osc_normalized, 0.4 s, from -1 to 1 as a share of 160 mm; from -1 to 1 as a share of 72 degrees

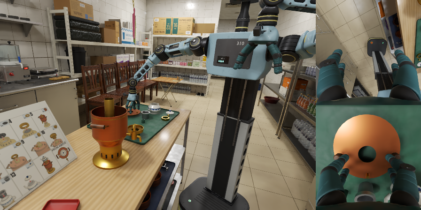R 260 -653 45, 0 0 -100, -95 -32 0, 81, tips 19 -51 133, 19 46 133, -19 56 132, -19 -56 131. L 362 193 465, 0 0 -100, 0 -100 0, 112, tips 19 66 131, 19 -66 131, -19 -66 131, -19 66 131. Base. Camera 1055 381 510, -69 -66 -31, -70 71 5

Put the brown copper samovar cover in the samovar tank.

[0.128, 0.255, 0.414, 0.000, 0.001, 0.047, -1.00, -0.006, -0.017, -0.010, 0.000, 0.053, -0.028, 0.000, 0.000, 0.000, 0.000, 0.000, 0.000, -0.003, 0.002, 0.000, 0.000, 0.000, 0.000, -1.00, 0.000, 0.000, 0.000, 0.000, 0.000, 0.000, 0.000, 0.000, 0.000, 0.000, 0.000, 0.000, 0.000, 0.000, 0.000]
